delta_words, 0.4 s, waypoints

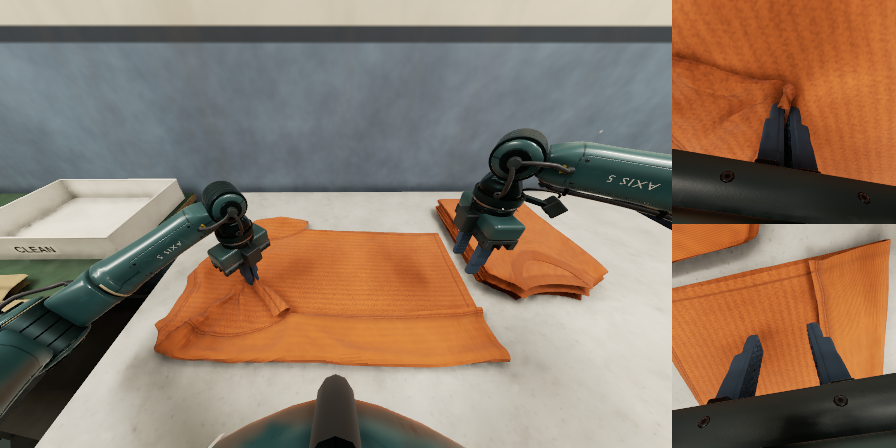R 258 326 311, 0 100 -1, 1 -1 -100, 43. L -198 421 337, 0 100 0, 57 0 82, 3. Base. Head 0 38. Camera 1251, 0 61 79, 100 0 0

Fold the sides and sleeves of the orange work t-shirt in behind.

R right 0 L left 1 up 12 away 2 tipnear 1 ccw 1 tipleft 1 close 3 B500500500
